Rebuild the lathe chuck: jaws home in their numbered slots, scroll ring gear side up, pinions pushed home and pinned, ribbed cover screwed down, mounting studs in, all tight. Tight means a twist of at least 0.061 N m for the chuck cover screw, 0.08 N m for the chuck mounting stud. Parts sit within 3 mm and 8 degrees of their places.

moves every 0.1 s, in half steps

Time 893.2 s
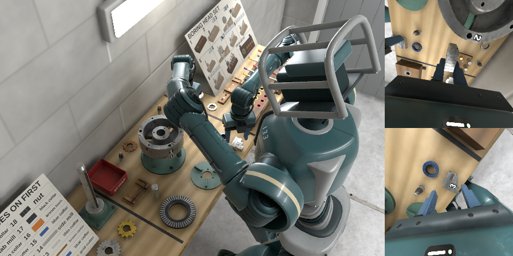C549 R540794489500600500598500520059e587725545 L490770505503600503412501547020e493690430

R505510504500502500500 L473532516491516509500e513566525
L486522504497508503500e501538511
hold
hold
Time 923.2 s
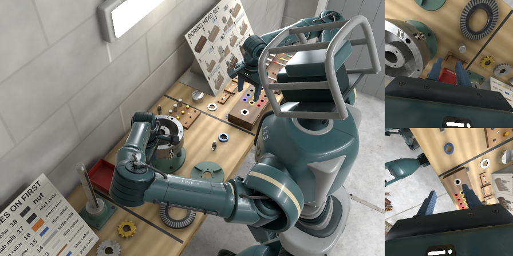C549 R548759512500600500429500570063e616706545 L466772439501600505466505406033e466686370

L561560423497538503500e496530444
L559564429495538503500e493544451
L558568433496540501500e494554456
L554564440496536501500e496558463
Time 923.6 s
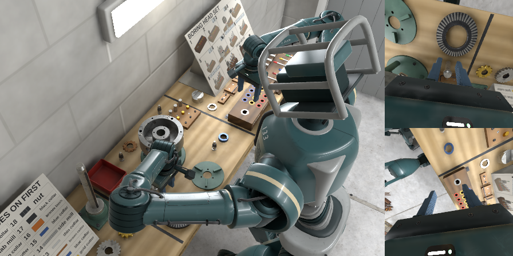C549 R548759512500600500429500570063e616706545 L479786424500600502440502420033e465695358

L544554449496530501500e497554470
L531538464496522501500e499532485
L521526475498516499500e502526488
L513516487498508499500e501522492
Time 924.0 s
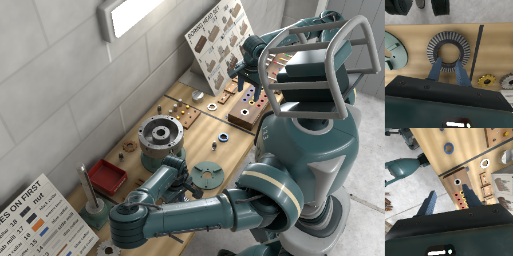C549 R548759512500600500429500570063e616706545 L485793417500600500429500430033e465704353

hold
L500500500
hold
L500500500
L502508501
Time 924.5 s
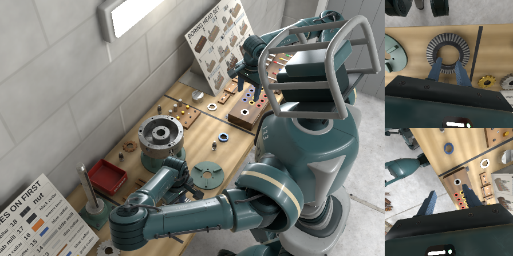C549 R548759512500600500429500570063e616706545 L486794416500600500428500430033e465705353

L504518501
L504528501
L501532503
L500530500
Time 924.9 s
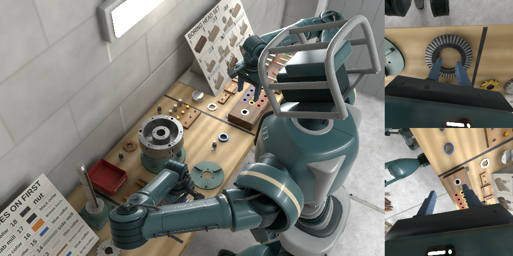C549 R548759512500600500429500570063e616706545 L487800416500600500428500430033e464708355

L500526500
L500516500
L500506500500502500523
hold
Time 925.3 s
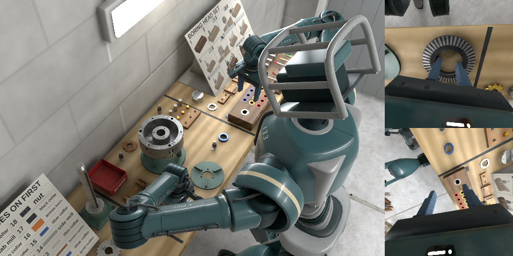C549 R548759512500600500429500570063e616706545 L487803416500600500428500431033e464710356

L500502500
Le503512492
hold
hold
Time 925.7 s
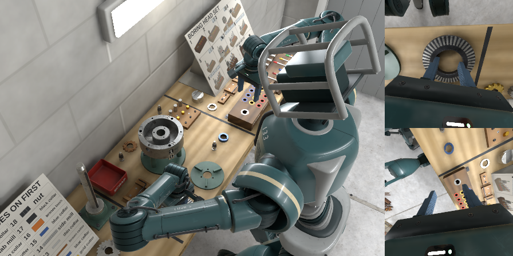C549 R548759512500600500429500570063e616706545 L487803416500600500428500431045e464712355

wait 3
L500500500
L500484500
L501464503500500500500
L502438513502496501500
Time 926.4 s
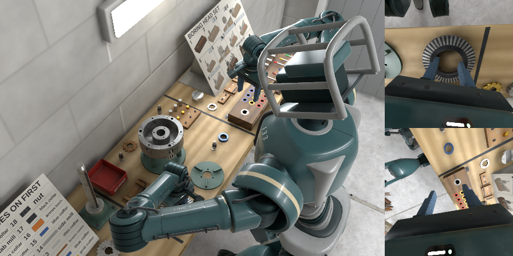C549 R548759512500600500429500570063e616706545 L487802416500600499428500431045e464710354

L504420525501490503500e499454502
L507406542503484503500e498450518
L508400558505478504500e499450535
L506402565503476503500e499450546
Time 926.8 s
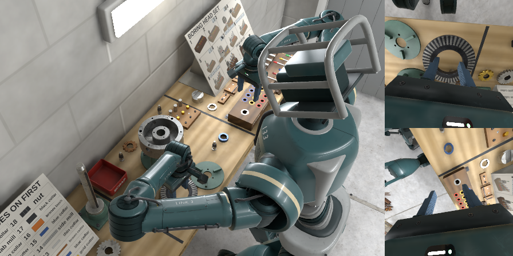C549 R548758512500600500429500570063e616706545 L488784423499600501435500424045e464700358

L501406572503478503500e501450553
L492418582504482501500
L480432592502486501500
L467452599500492500500
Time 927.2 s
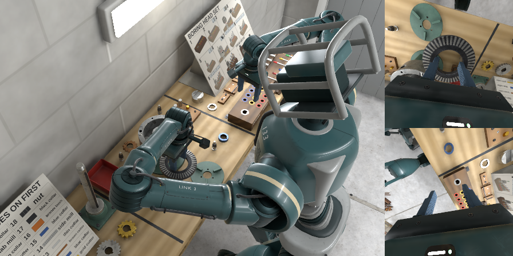C549 R548759512500600500429500570063e616706545 L486764443497600502449500414045e465692372

L458468602499496497500
L451482602499500496500
L450492599499504497500
L454500586499504497500
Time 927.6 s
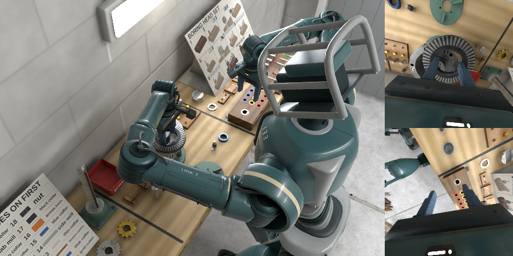C549 R548759512500600500429500570063e616706545 L477761462499600501450500414045e467694391

L463504568499502497500e518512565
L475510544500502500500
L486516523
L494510506
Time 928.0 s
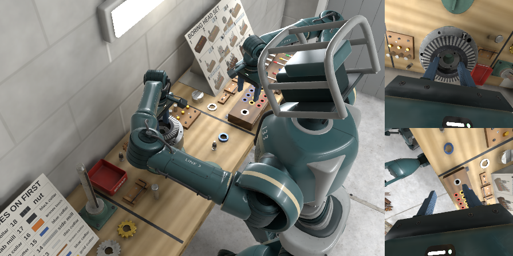C549 R548759512500600500429500570063e616706545 L470764476501600499448500415045e470697402

L497500501
hold
hold
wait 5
L501504498
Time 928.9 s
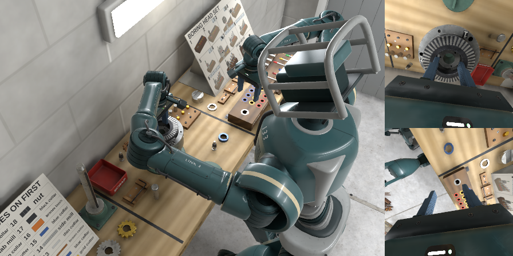C549 R548759512500600500429500570063e616706545 L470765476501600499448500415045e470697402

L498510499498500499500
L498512499
L500508500
L500506500
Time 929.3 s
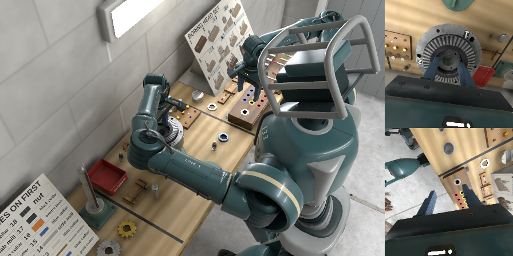C549 R548759512500600500429500570063e616706545 L470768476501600499448499415045e470699403

L500506500
L500506500
L501504498
L501500498
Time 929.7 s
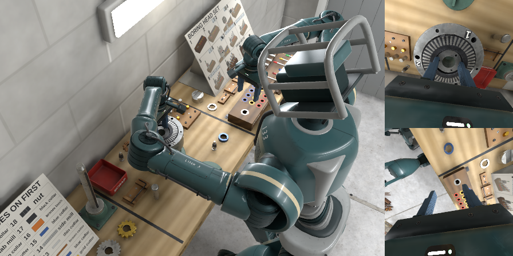C549 R548759512500600500429500570063e616706545 L470770476501600499448499415045e470700403

hold
hold
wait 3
L500494500500500500490
L500494500500500500490
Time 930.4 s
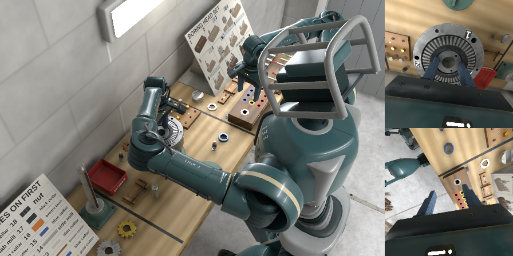C549 R548759512500600500429500570063e616706545 L470771476501600499448500415043e470701403

L501494498500500500490
L503500499500500500490
hold
hold
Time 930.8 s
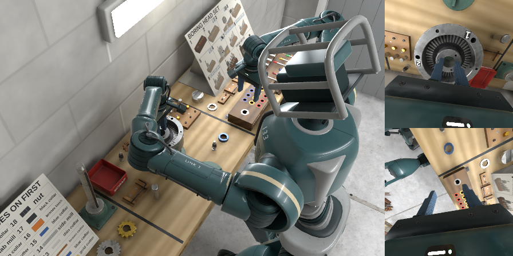C549 R548759512500600500429500570063e616706545 L470770476501600499448499415025e470700403

hold
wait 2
L498484499
L494468498500496500510
L481466494503484499500
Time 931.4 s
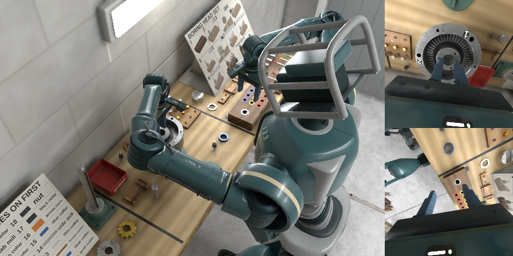C549 R548759512500600500429500570063e616706545 L469767476501600499449499414028e470699402

L465474491507470498500
L438480484510448495500
L418490479514430490500
L416506480515420486500
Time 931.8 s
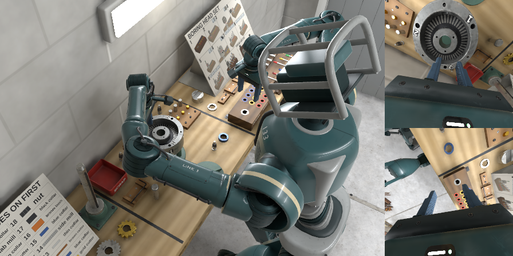C549 R548759512500600500429500570063e616706545 L457762472504600507484508402035e467698395

L418522485516414482500
L429540491518412477500e488530473
L438556496520414473500e489544475
L445570501519416468500e493554483
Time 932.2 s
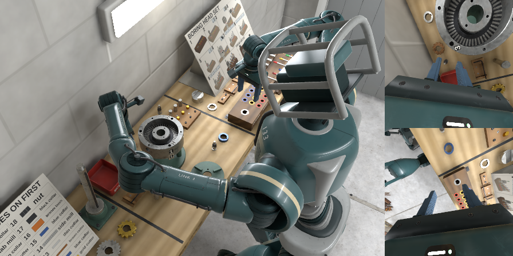C549 R548759512500600500429500570063e616706545 L443769470510597522542516411035e465706389

L454574504518422466500e497560489
L464570507515432467500
L471562505512446470500
L480548504510462476500
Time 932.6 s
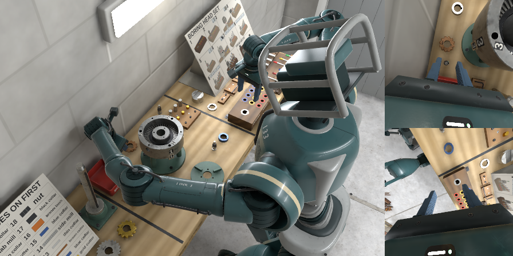C549 R548759512500600500429500570063e616705545 L433786471517589542588506453035e465719388

L488532504506474483500
L495516503503488492500
hold
hold
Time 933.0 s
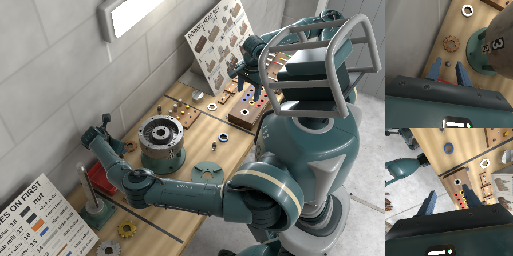C549 R548759512500600500429500570063e616705545 L431790472518587546593500464035e466723389

hold
hold
L502518501
L504538499
L504544499
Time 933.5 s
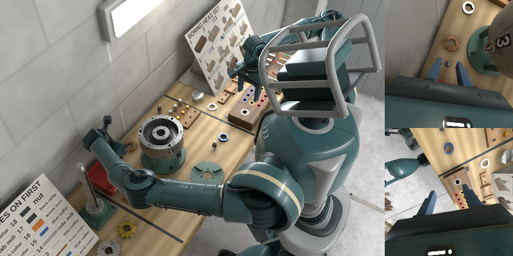C549 R548759512500600500429500570063e616705545 L432794472518587546593500464035e466725390

L500536500500498500500
L499522502
hold
hold
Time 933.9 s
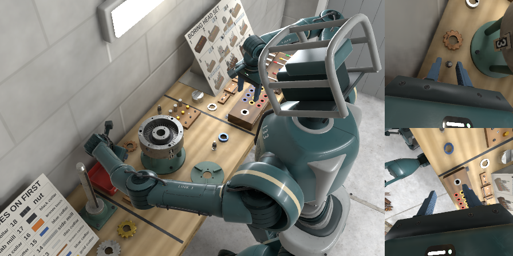C549 R548759512500600500429500570063e616705545 L432800472518587547593500464035e467728392

L501500498500500500464
hold
L500500500
hold
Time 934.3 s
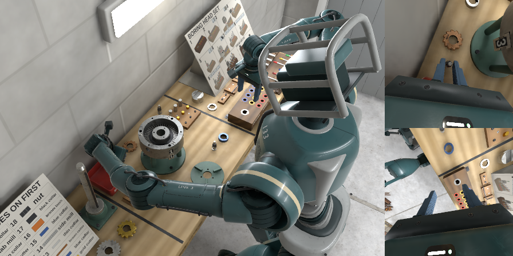C549 R548759512500600500429500570063e616705545 L432800471518587547593500464016e467728391

hold
hold
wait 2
R487498487497484501477 L500482500
R473496472494464504500 L500460500
